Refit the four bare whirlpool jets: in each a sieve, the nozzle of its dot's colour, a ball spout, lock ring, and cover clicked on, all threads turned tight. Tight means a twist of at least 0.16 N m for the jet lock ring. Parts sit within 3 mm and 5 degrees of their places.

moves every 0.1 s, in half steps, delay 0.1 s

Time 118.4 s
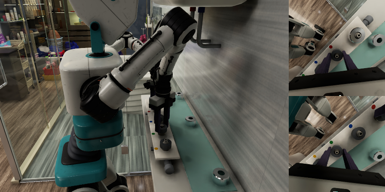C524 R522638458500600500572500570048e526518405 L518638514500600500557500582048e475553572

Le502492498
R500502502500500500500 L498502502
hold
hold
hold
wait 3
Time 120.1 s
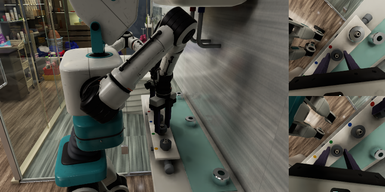C524 R522638458500600500573500569057e526518405 L518638514500600500558500581057e474553572

R500500500500400500500 L502500498502394500500e502496500
R500500500500396500500 L500500498500390500500
R500500500500396500500 L500500500500390500500e500490498
R500500500500396500500 L500500502500390500500
R500500500500396498500 L500500500502390500500
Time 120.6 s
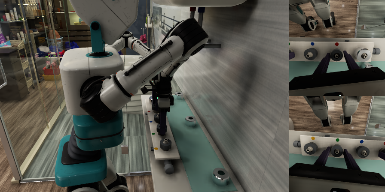C524 R522638458500600500491500600057e534525400 L518638514500600500468500595057e474552572

R500500500502396498500 L500500500500390500500e500494498
R500500500500394500500 L500500500500392500500
R500500498500394500500 L500500500500392500500
R500500500500396500500e513522489 L500500500500390500500e500494498
R500500500500396500500 L500500500500390500500
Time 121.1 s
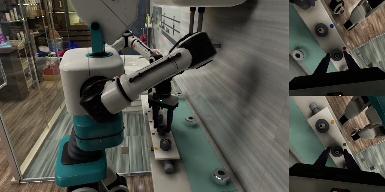C524 R522638458500600500412500547057e539533395 L518638514500600500402500521057e474551572

R500500500500396500500 L498500500500390500500
R500502500500396500500 L500500500500390502500e502492496
R500500500500396500500e507516495 L500500500500390502500
R500500500500394500500 L500500500500390500500
R500500500500394500500 L500500500500390500500
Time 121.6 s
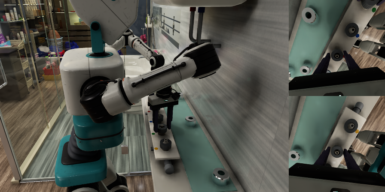C524 R522638458500600500412500453057e542539393 L518638514500600500432500426057e475549571

R500500500500396500500 L500500500500390500500e500494498
R500500500500396500500 L500500500500392500500
R500500500500396500500e504512498 L500500500500392500500
R500500500500396500500 L500500500500390500500
R500500500500394498500 L500500500500390500500e500492498
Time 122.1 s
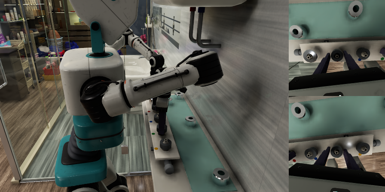C524 R522638458500600500491500400057e544544391 L518638514500600500528500404057e475548571

R500500500500394500500 L500500500500390500500
R498500500500396500500 L500498500500390500500e500490496
R500502500500396500500 L500500500500390500500
R500500500500398500500e502506498 L500500500500396500500
R500500500500420500500 L500500500500418500500
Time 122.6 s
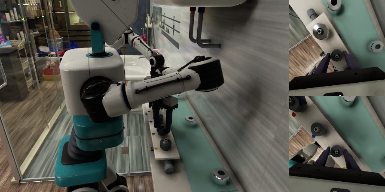C524 R522638458500600500572500430057e545549390 L518638514500600500594500465057e475546570

R500500500500446498500 L500500500500444500500
R500500500500472500500 L500500500500470500500
R500500500500490500500
hold
R500500500500500500484 L500500500500502500484
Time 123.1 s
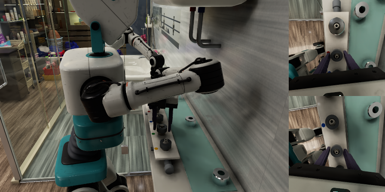C524 R522638458500600500598500478057e545549390 L518638514500600500598500521057e475546570

hold
hold
hold
hold
hold
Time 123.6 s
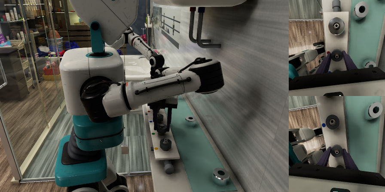C524 R522638458500600500598500479048e545549390 L518638514499600500598500520048e475546570

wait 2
R502500500500502498490 L502500500500500500490
R502500500500508498500 L502500500500506500500
R502500500500544500500 L502500500500544498500e498496500
R502500500500582500500 L502500500498588500500
R502500500500602500500 L500500500500606500500
R502500500500606500500e495482506 L500500500500608500500e500506502
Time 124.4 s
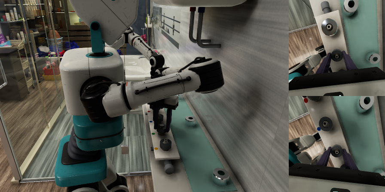C524 R522639458500600500586500449048e545549390 L518638514499600500599501487048e475546570

R502500500500606500500 L500500500500610500500
R502500500500606500500 L500500500500610500500e498504504
R504500498498606500500 L500500500500610500500
R504500498500604500500e493482505 L500500500500610500500e498504502
R504500498500606500500 L498500500500610500500
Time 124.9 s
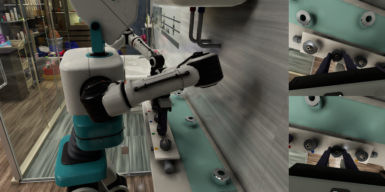C524 R522639458500600500505500400048e544545392 L518638514500600500540500409048e475548571

R504500498498606500500 L498500502500610500500
R502500498500606500500 L498500502500610502500e495504506
R502500498500606500500 L498500502500610500500
R502500498498606502500e491478507 L498500502500608500500e498502502
R502500498500606502500 L500500504500608502500
